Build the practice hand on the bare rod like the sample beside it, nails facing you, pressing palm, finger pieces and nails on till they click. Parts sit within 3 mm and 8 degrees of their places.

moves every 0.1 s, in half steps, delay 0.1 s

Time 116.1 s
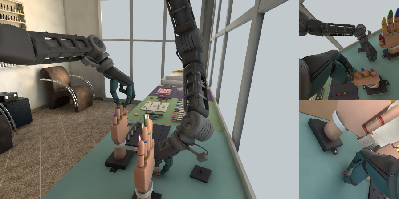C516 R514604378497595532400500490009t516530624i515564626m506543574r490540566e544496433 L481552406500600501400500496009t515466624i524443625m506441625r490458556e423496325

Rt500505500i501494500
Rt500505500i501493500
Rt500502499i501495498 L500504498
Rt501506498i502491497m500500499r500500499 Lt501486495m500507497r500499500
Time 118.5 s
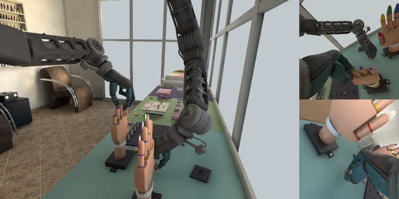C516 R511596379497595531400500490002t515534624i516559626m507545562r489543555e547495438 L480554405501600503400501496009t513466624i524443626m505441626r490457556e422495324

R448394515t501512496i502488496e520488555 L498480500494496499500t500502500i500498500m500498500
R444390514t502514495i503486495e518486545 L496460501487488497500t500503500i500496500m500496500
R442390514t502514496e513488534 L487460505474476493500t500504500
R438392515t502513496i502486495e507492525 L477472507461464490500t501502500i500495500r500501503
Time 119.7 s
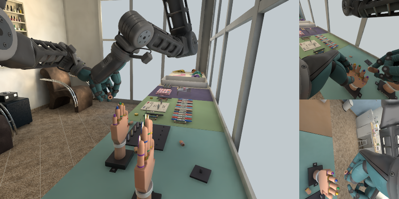C516 R471538388497583556412524460002t515534624i516558626m507545562r489543555e541497449 L463547406541573446429489431020t515471624i524436626m506436626r490459565e429497329

R458512513540450475500t501506498i501494498m500500501r501500501 L445518501452456487500e475504505
R457524517538450476500i501493498m500500502r501499502 L441518500453456489500e483502506
R456544525534454479500m500499503 L443518500453456489500
R459560531529462482500r500499502 L445516499457460489500
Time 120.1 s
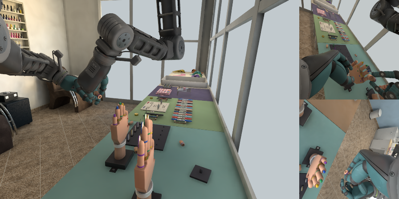C516 R460541392486565575437553443003t516534624i516559626m507545563r490542557e527501447 L452550406567547443453466418020t515471624i524436626m506436626r490459566e425497330

R465560530518478488500t501508498i501491497 L451512500465468491500
R475550526t501509498i502490497 L463508500476476495500
R489530515t501508498i501491497m500501499r500501499 L482504500487486499500
Rt501507498i501493498 L496500499496496499500
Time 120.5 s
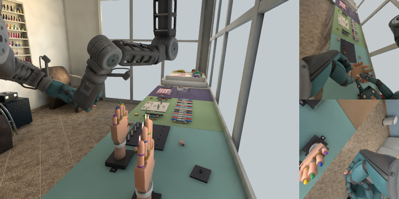C516 R454552399480557580450564442002t516534624i516559626m507544565r490542558e520501450 L443552406581530450469450419020t515471624i524436626m506436626r490459566e425498331

Rm499500500r500501500 L500500500
Rm500500501r500499501
L502500500
L515500495500502502500
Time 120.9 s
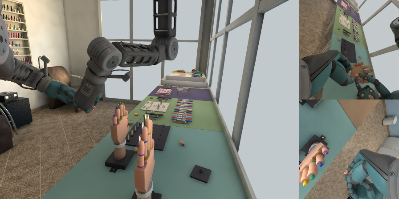C516 R453552399480557579449563441003t516534624i516559626m506544565r490542558e520501450 L443551406582529450469449420020t515471624i524436626m506436626r490459566e425498331

L526502488502504502500
L530504486502504502500
L524506487t500495500i500506500m500506500
L514504491
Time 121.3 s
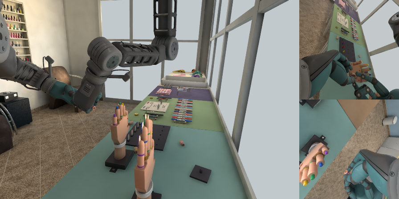C516 R454552399480557579449563441003t516534624i516559626m507545565r490542558e520501450 L448552404580531449468449420020t515471624i524436626m506436626r490459566e427497329

L507502496t500495500i500506500m500506500
Lt500495500i500506500m500506500
Lt500496500i500506500m500506500
Lt500495500i500507500m500506500
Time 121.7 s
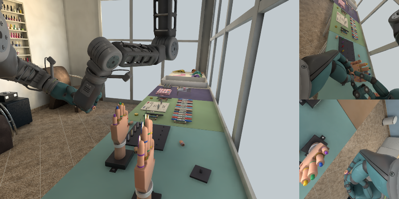C516 R454552399480557579449563441003t516534624i516559626m507545565r490542558e520501450 L449553403580531449468449420006t515465625i524443626m507444626r490459566e428497328

Lt500497499i499503499m500501499
Lt501492497i499504498m499502498r500500498
Rt500506499m500500501 Lt501487495i498506496m499504496r500500497
Rt500504499i501494498 Lt502489496i499503497m500503498
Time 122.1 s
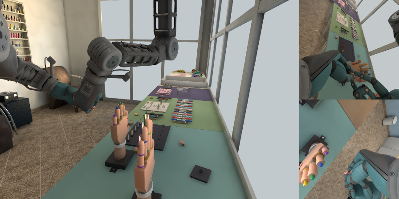C516 R454552399480557579449563441002t516534624i516559626m507545565r490542558e520501450 L449552403580531449468449420003t515465625i524447627m506446625r490459565e428497328

R500500500t500501500i500498500m500499500 Lt502491497i499504497m500502499r500500497
R500498498t501499500i500501500m500500499 Lr500500497
Rt501497500i500504500 Lt501493498i499507498
R503496493t500501500i500500499 L498498500500502500500r500500497
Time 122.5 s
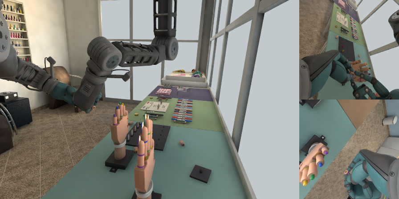C516 R453552399480557579449563442005t516532625i515560626m507544565r490542558e520501450 L449553403580531449468449420002t515462624i524444626m506446625r490459561e428497328

R511480475t500499500i500502500 L489492506506508501500
R524462458496502501500t499495500i499507500m500500502r500499503 L480486512515516501500
R558454465481518506500r500499505 L490480510525528503500r500499497
R592458489465534509500m500498505r500499506e579486526 L507478503536540505500
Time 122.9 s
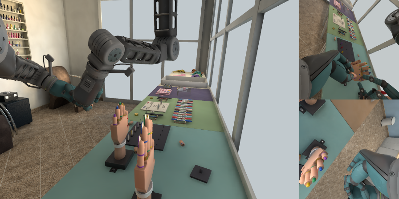C516 R457547392481560578447561441010t515529625i515565626m507545566r490541560e521501447 L446551404575535444461455419002t515463624i525445626m506446625r490459559e425497330

R610476518453542510500t500498500i500501500m499499505e605470562 L525476495540546506500
R606494539449546513500m499500503r500500503e618450586 L532476487542550508500t502491497i498506497m500503499r500499499
R607512553448550513500m500500502e622424603 L539476484544550507500
R609524561448548513500m500500502e617398610 L543478481544550505500i498507497r500499499
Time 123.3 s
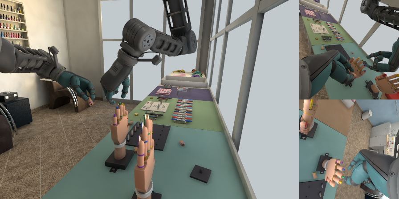C516 R481544396497583556424534445014t515527624i515568626m506544571r490540565e542495458 L451546402551558436435477427002t515463624i525445626m506446625r490458556e421498330

R608538569451546512500e606380605 L547480478542550506500t502491497m500504498
R607548574453544512500m500500502e587374586 L548482476542550506500
R603558573457540511500m500500502e564384564 L548482474542550506500
R601564571463534508500e543404542 L550484473544550505500
